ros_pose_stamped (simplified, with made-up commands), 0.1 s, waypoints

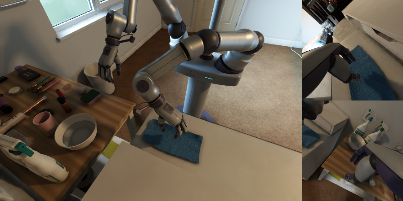R 531 -301 911, -3 0 -100, 100 9 -3, 44, tips 17 21 137, 25 81 138, 6 82 138, -15 82 134. L 607 54 798, 0 2 -100, 9 -100 -2, 45, tips 16 -20 137, 25 -82 138, 6 -82 137, -15 -83 134. Camera 924 191 1358, -56 -40 -73, -54 84 -5
right_pose: {position: {x: 0.5307, y: -0.3008, z: 0.9107}, orientation: {x: -0.676, y: -0.737, z: 0.010, w: 0.009}}
right_gripper: {position: 0.0441}
right_thumb: {thumb_x: 0.0167, thumb_y: 0.0208, thumb_z: 0.1367}
right_index: {index_x: 0.0252, index_y: 0.0813, index_z: 0.1381}
right_middle: {middle_x: 0.0055, middle_y: 0.0815, middle_z: 0.1379}
right_ring: {ring_x: -0.0146, ring_y: 0.0824, ring_z: 0.1337}
left_pose: {position: {x: 0.6067, y: 0.0544, z: 0.7976}, orientation: {x: -0.999, y: -0.045, z: -0.002, w: 0.012}}
left_gripper: {position: 0.0451}
left_thumb: {thumb_x: 0.0165, thumb_y: -0.0204, thumb_z: 0.1374}
left_index: {index_x: 0.0252, index_y: -0.0817, index_z: 0.1382}
left_middle: {middle_x: 0.0055, middle_y: -0.0821, middle_z: 0.1375}
left_ring: {ring_x: -0.0146, ring_y: -0.0827, ring_z: 0.1340}

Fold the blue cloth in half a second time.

right_pose: {position: {x: 0.5307, y: -0.3009, z: 0.9107}, orientation: {x: -0.676, y: -0.737, z: 0.010, w: 0.009}}
right_gripper: {position: 0.0447}
right_thumb: {thumb_x: 0.0166, thumb_y: 0.0200, thumb_z: 0.1365}
right_index: {index_x: 0.0254, index_y: 0.0815, index_z: 0.1381}
right_ring: {ring_x: -0.0149, ring_y: 0.0817, ring_z: 0.1336}
left_pose: {position: {x: 0.6105, y: 0.0559, z: 0.7706}, orientation: {x: -0.999, y: -0.045, z: -0.004, w: 0.010}}
left_gripper: {position: 0.0462}
left_thumb: {thumb_x: 0.0164, thumb_y: -0.0199, thumb_z: 0.1374}
left_index: {index_x: 0.0248, index_y: -0.0808, index_z: 0.1383}
left_middle: {middle_x: 0.0055, middle_y: -0.0824, middle_z: 0.1382}
left_ring: {ring_x: -0.0146, ring_y: -0.0825, ring_z: 0.1340}
